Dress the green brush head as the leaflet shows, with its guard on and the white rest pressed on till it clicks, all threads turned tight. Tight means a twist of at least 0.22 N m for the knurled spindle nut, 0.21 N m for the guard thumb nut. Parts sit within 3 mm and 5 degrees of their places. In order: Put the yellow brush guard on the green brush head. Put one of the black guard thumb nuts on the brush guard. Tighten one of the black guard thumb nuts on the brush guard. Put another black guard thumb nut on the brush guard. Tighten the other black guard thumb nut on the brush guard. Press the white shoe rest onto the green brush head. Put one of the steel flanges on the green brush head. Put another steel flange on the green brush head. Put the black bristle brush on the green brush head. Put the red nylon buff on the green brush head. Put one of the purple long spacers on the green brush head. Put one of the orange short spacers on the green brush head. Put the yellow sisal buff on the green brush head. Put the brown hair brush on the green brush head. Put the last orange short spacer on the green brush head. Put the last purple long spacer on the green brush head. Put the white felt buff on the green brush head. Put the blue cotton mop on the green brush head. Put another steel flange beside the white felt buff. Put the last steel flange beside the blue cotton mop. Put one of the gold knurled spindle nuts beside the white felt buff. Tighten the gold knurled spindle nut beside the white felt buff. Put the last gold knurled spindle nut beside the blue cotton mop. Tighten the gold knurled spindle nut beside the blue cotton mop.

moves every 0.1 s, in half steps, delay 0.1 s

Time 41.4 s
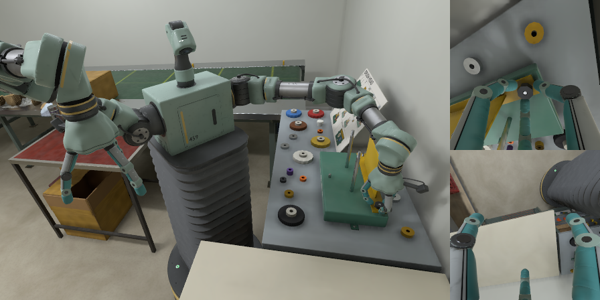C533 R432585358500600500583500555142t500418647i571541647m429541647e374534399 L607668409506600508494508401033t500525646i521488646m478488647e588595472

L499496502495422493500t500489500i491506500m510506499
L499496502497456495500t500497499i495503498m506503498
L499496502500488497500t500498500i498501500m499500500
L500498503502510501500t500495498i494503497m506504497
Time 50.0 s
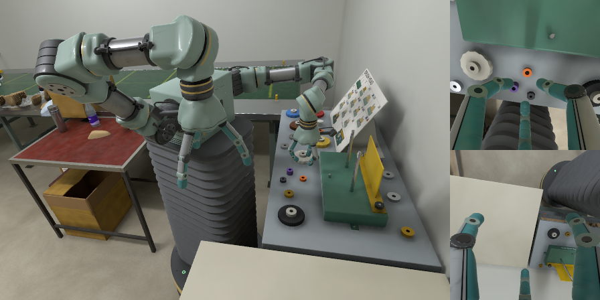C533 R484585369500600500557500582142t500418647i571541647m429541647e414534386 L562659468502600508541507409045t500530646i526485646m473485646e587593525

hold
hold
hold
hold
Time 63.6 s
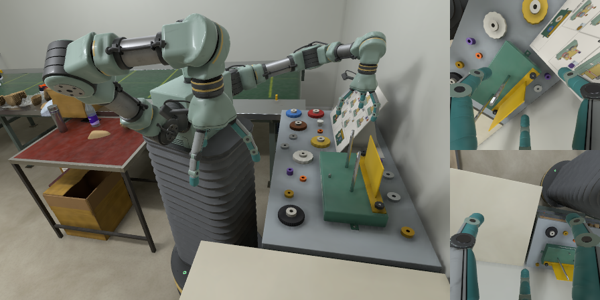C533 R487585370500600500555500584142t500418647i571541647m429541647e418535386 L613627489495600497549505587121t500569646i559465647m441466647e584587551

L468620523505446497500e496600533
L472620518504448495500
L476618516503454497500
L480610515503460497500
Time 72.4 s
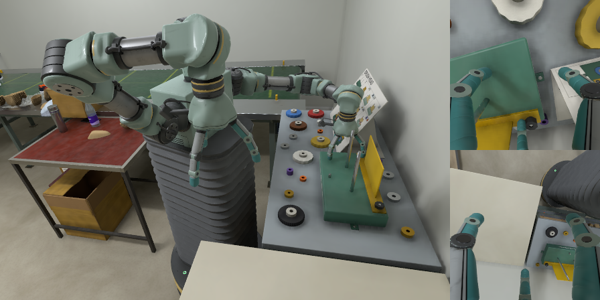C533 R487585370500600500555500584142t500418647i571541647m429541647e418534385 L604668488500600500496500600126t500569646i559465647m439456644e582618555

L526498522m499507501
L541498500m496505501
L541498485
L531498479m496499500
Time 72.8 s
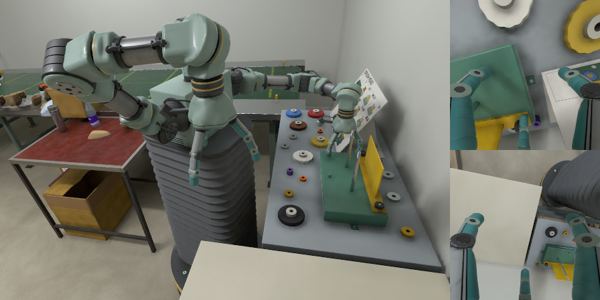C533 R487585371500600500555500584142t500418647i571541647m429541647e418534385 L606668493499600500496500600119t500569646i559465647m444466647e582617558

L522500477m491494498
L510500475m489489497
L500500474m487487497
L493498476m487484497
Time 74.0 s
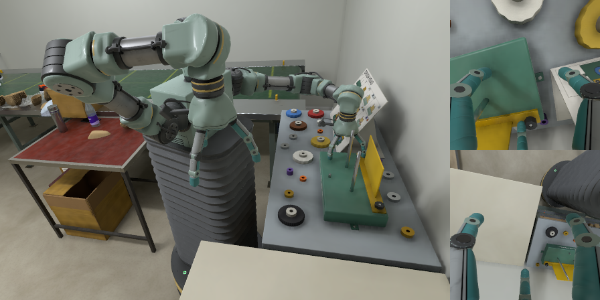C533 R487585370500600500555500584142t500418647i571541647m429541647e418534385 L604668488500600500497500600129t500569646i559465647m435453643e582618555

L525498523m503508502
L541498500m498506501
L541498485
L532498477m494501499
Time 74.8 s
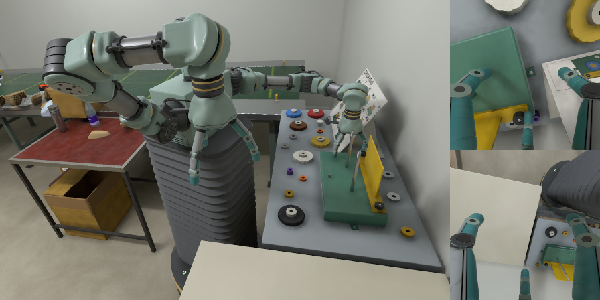C533 R487585371500600500555500584142t500418647i571541647m429541647e419534385 L611668490500600500495500600117t500569646i559465647m443477647e583617554

L484496479m495483497
L477494484m501487499
L471494491t500494500i497502500m505495501
L453490497t500487500i490506500m507502503
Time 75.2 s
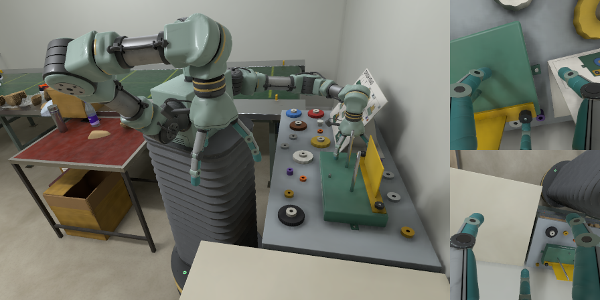C533 R488585370500600500555500584142t500418647i571541647m429541647e418534385 L610669487500600500495500600129t500569646i559465647m430461644e583617551

L439484502t500490500i490506500
L448476504i490506500m506506503
L468474504i490506500
L489480501t500499500i490506500
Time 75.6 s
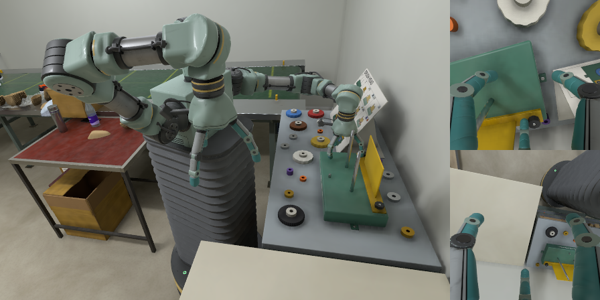C533 R487585370500600500555500584142t500418647i571541647m429541647e418534385 L602667486500600500496500600111t500558646i549471647m434461646e583617553

Lt500498500i490506500
Lt500496500i490506500
Lt500494500i490506500
Lt500494500i489506500
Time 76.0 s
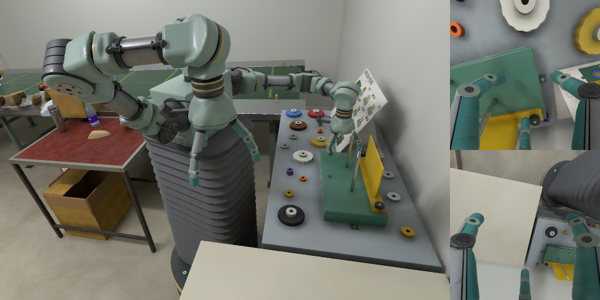C533 R487585370500600500555500584142t500418647i571541647m429541647e418534385 L601664486500600500496500600099t500555647i537478647m435463646e583616554

Lt500494500i489506500
L502492501500498500500t500495500i495503500
L508488499499496502500t500494500i495503500
L514484499499494502500t500489500
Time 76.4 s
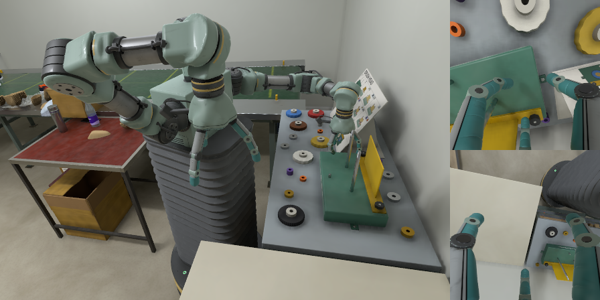C533 R487585370500600500555500584142t500418647i571541647m429541647e418534385 L601664486500600500496500600086t500548647i526485647m435463646e583616554

L515484497499492502500t500488500
L515484497499492502500t500488500
L515484497499492502500t500488500
L521484497499490502500t500498499i495503498m507504501
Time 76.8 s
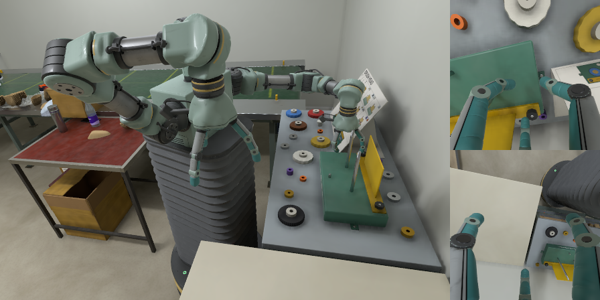C533 R487585370500600500555500584142t500418647i571541647m429541647e418534385 L604662486498600499492500600075t500535647i523487647m435463646e583614552

L528484494499486504500t500498500i499500500m504502501
L535486492499484504500t500497500m509505500
L536486491499484504500i502499501m510505500
L536486491497484503500m510505500
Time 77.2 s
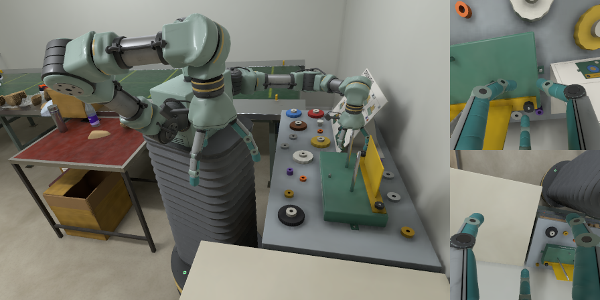C533 R487585370500600500555500584142t500418647i571541647m429541647e418534385 L608660485496600499484501599065t500529646i521487646m440466647e584613550

L538486492497484503500i501500500m510506500
L535494492497484503500m510506500
L532504493499486504500m510506500
L531514494499486504500m510506500
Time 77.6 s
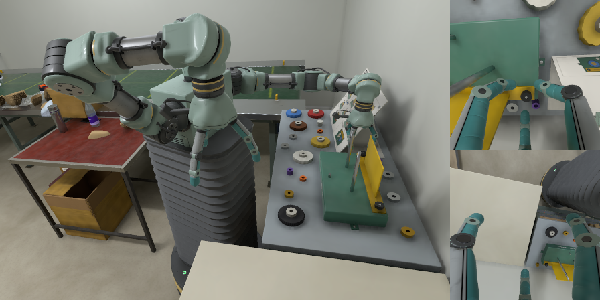C533 R487585370500600500555500584142t500418647i571541647m429541647e418534385 L615658483494600497474501597054t500526646i522487647m453473647e585611545

L529518493500488503500m510506500
L528520494499488502500m510506500
L528518494499488502500m511506500
L521518497m511506500
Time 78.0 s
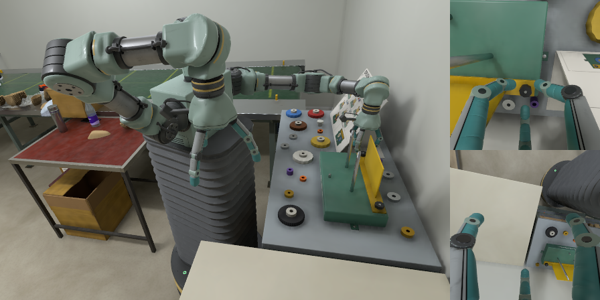C533 R487585370500600500555500584142t500418647i571541647m429541647e418534385 L621661481491600496467501594045t500526646i522487647m465480647e585612541

L511516499499494502500t500498500i497502499m503501499
L503516500t500491498i490506496m508504497
L500516500t500497500i498501500m506503500
L502518501t500491501i493504501m509505501
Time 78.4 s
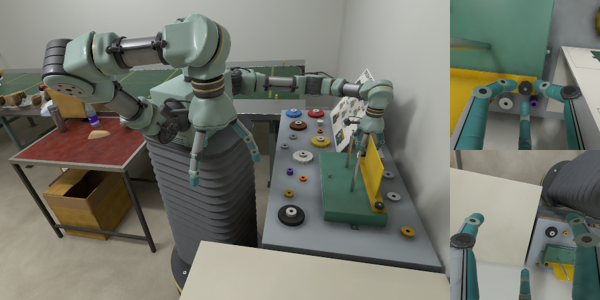C533 R487585370500600500555500584142t500418647i571541647m429541647e418534385 L624665481490599495463501593034t500523646i519489646m474485646e585613538

L502516501t500498501i499500502m508505501
L502510501500504500500t500501500i497502500m509506500
L500506500498514499500t500495498i495503498m504502498
L500504500495548496500t500488495i487507493m509505494
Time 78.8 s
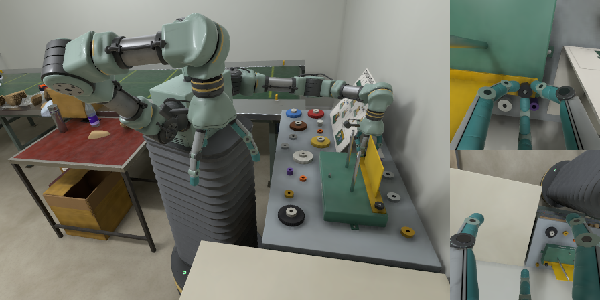C533 R487585370500600500555500584142t500418647i571541647m429541647e418534385 L624667481490599495463501593024t500521647i517491647m483490647e585615537

L499504502491584495500t500482492i481510489m515508491
L499502502489612494500i481511489
L500502503489624494500i482512489
L500502500488626493500i483513489m516506492
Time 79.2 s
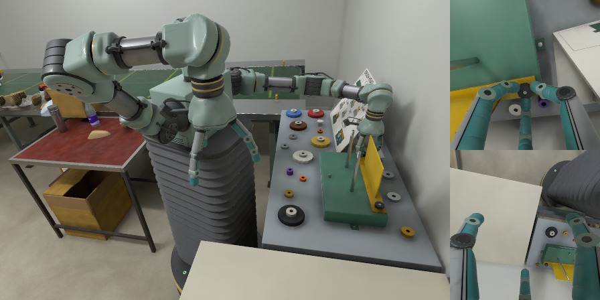C533 R487585370500600500555500584142t500418647i571541647m429541647e418534385 L624668481490599495503505600021t500519646i515490646m483492645e585613538

L500502500488624493500i484514489m517505492
L500500500489600494500
L500500500493568496500t500488495i487511492m514504494
L500500500496532499500t500496499i496506498m506500498
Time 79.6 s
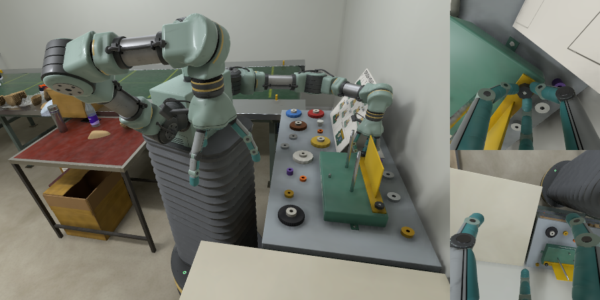C533 R487585370500600500555500584142t500418647i571541647m429541647e418534385 L624668481491599495568510573020t500517646i513487646m481494645e585610538

L498500499500502500500t500501500i502502500m501498500
L498500499504456501500t500503500i504502500m500497500e499512492
L498500499509414505500t500504500i504501500m498496500
L497500500511382506500t500504500i504500500m497496500
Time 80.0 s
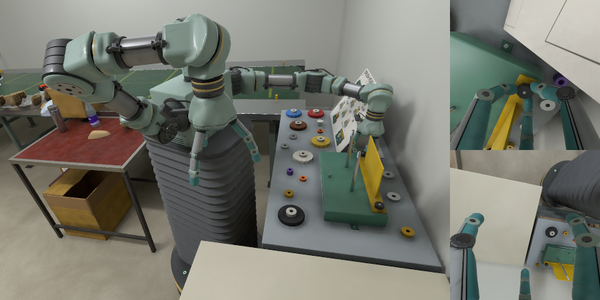C533 R487585370500600500555500584142t500418647i571541647m429541647e418534385 L624668480491599495572510569024t500519646i515485646m481494645e585610538

L499498502511372506500t500505500i505499500m497496500
L497498503513368506500t500505500i506500500m499497501
L497496503512372507500t500498500i500504500m502498501
L497496500509404505500t500489501i492507501m509503501
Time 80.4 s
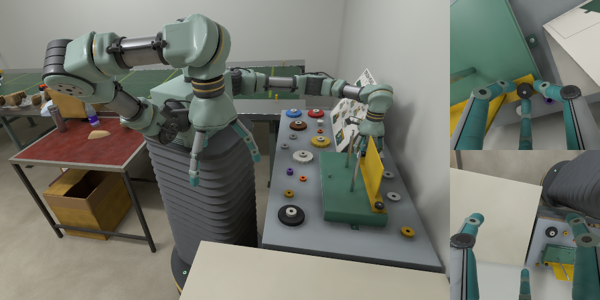C533 R487585370500600500555500584142t500418647i571541647m429541647e418534385 L625668480490599495505505600033t500525646i520486646m478489646e585613538

L497498500506446502500m510504500
L499498502503484500500t500498499i497502499m504502499
L497498500498508499500t500494495i491505494m510507494
L497500500494548498500t500488492i484508489m516512489
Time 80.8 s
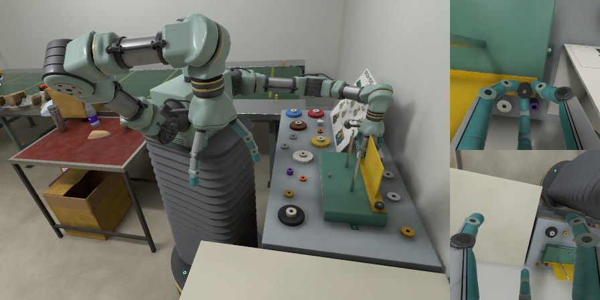C533 R487585370500600500555500584142t500418647i571541647m429541647e418534385 L625668481491599496463501593025t500520648i518490648m482488648e585615537

L496498502490586497500t500486492i483509489m518512488e501494498
L496496502489612494500t500487494i484509491m519510489
L497496503489622494500i487511491m516506491
L499494502489624494500i490514492m518503492
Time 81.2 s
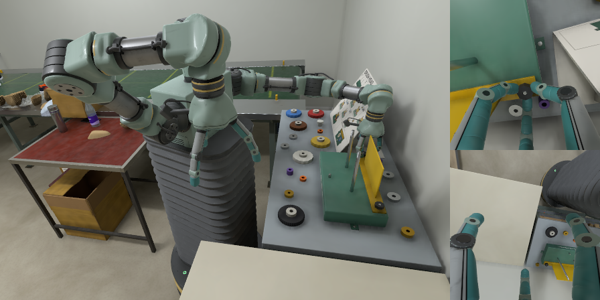C533 R487585370500600500555500584142t500418647i571541647m429541647e418534385 L624668480491599495504505600021t500519645i513487645m482496645e585614538

L499494502488622495500i493517493m519501492
L500496500490598497500i495521493m520500492
L496494502493568496500i496524492m517497493
L495494503496536499500t500490495i497527492m515495495
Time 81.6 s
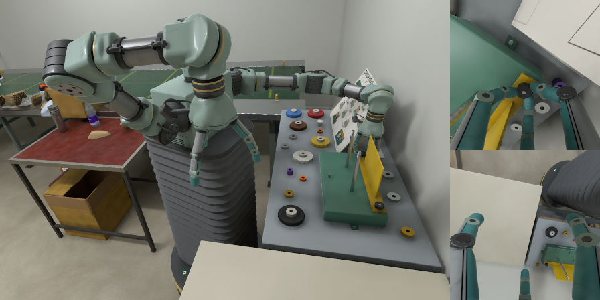C533 R488585370500600500555500584142t500418647i571541647m429541647e418534385 L625668480490599496568510572019t500518645i509482644m485500644e585610538

Lm514493495
Li499527492m515491495
hold
hold
L498492506498496499500t500494498i498514496m506499498
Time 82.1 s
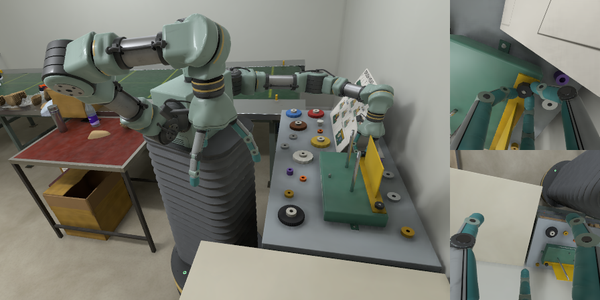C533 R487585370500600500555500584142t500418647i571541647m429541647e418534385 L625668480490599496578510561019t500519645i507482644m485500643e585610538

L496486507498492499500t500499500i500501500m501500500
L496468507t500501500i501499500m499499500
L496444505499496502500i501501500m501499500
L497414503t500501499i502501500m501499499
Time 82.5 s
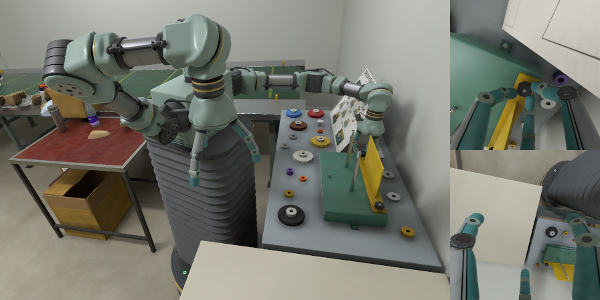C533 R487585370500600500555500584142t500418647i571541647m429541647e418534385 L625666480491599495576510564022t500520645i508481644m483500644e585609539

L497396500500500500500t500508500i511499501m493492501
L499378502501502498500t500513501i518498502m487487502
L499370502i517500502m488487502
L496364505501502498500i512501501m493491502
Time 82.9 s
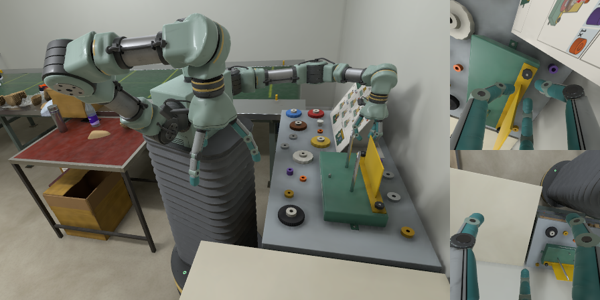C533 R487585370500600500555500584142t500418647i571541647m429541647e418534385 L625647481491600495577510564039t500530646i520481646m476491645e586599539

L491368511501502498500t500503501m497495501
L476384535503502497500i503501500
L461412563503502497500m499498500e490458559
L445458592501502498500
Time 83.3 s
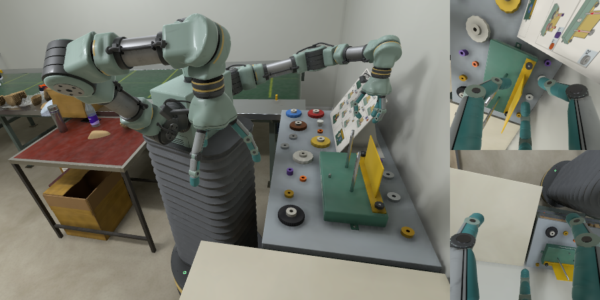C533 R487585370500600500555500584142t500418647i571541647m429541647e418534385 L622625484493600496577508563051t500534647i529483646m471484646e584584539

L437502604501504498500
L440546601
L445576589
L457602568502502501500
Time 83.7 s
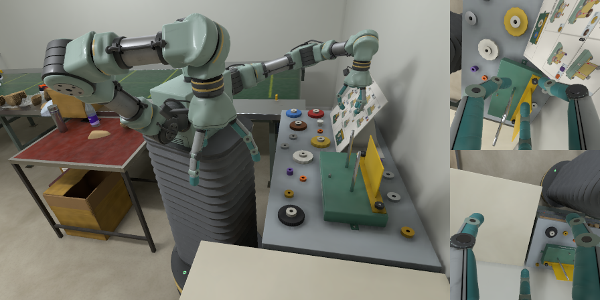C533 R487585371500600500555500584142t500418647i571541647m429541647e418534385 L612627501495600497579506561052t500534647i529483646m471483646e582586559

L465614552
L473616540500502500500
L476610535
L481592529
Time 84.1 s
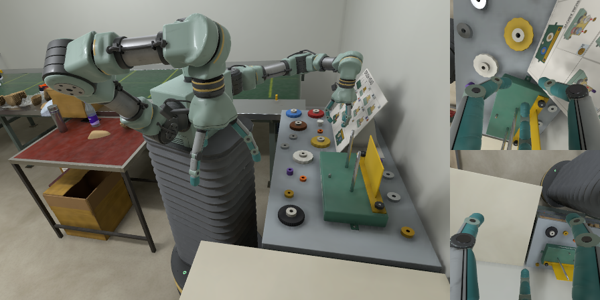C533 R487585370500600500555500584142t500418647i571541647m429541647e418534385 L607647510494600497579506561052t500534647i529483646m471483646e579598572

L485570521501500498500
L490538512
hold
hold
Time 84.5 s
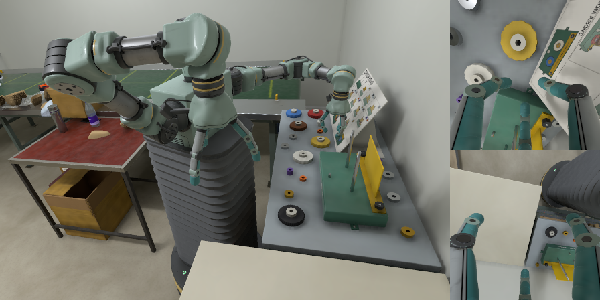C533 R487585371500600500555500584142t500418647i571541647m429541647e418534385 L604659513495600498579505561052t500534647i529483646m471483646e576605578

hold
hold
L499498502 B499499501
B496494511
B489485528
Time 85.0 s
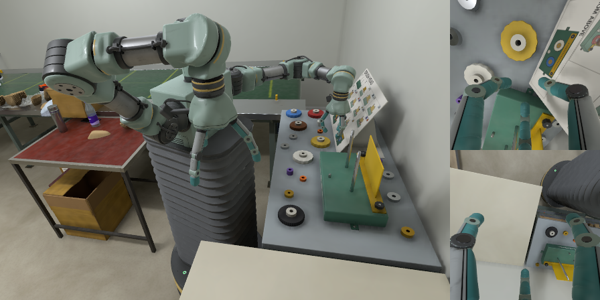C533 R487585370500600500555500584142t500418647i571541647m429541647e418534385 L604659513495600498579505561052t500534647i529483646m471483646e576605578

B483477545
B480472552
B481474548
B486481535
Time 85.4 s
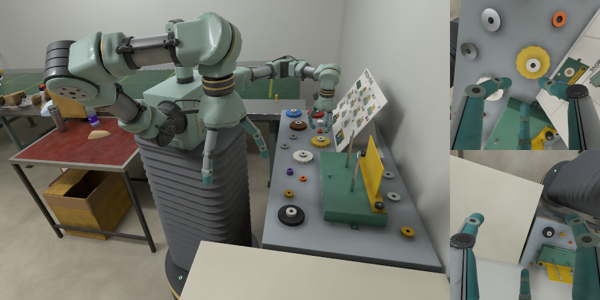C533 R492585371500600500545500589142t500418647i571541647m429541647e421534378 L592659527495600497572505569052t500534647i529483646m471483646e556605587

B494491517
hold
hold
hold
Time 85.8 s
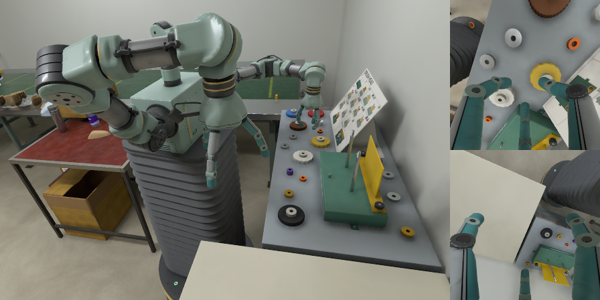C533 R493585370500600501539499592142t500418647i571541647m429541647e425534373 L583658532496600497567505574052t500534647i529483646m471483646e544606590

hold
hold
hold
hold
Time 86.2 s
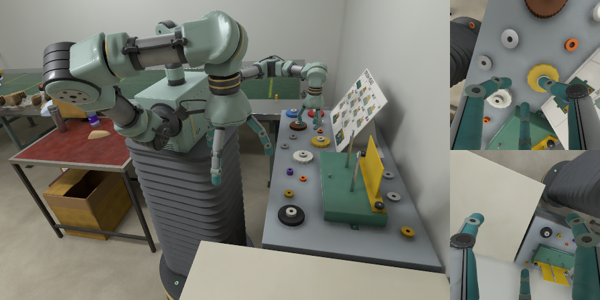C533 R494585371500600500539500592142t500418647i571541647m429541647e423534373 L584659533496600497567505574052t500534647i529483646m471483646e544605591

hold
hold
hold
hold
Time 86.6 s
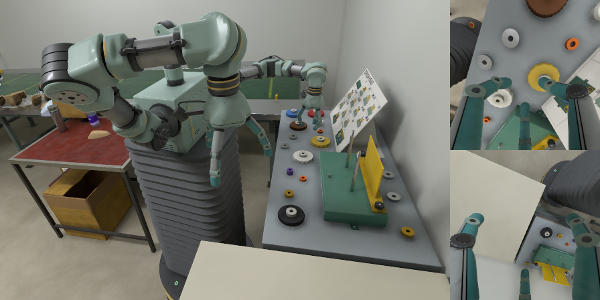C533 R494585371500600500539500592142t500418647i571541647m429541647e424534373 L584659532495600497567505574052t500534647i529483646m471483646e545605591

L508500519
L522504542501500498500
L540510572503500497500
L551514589
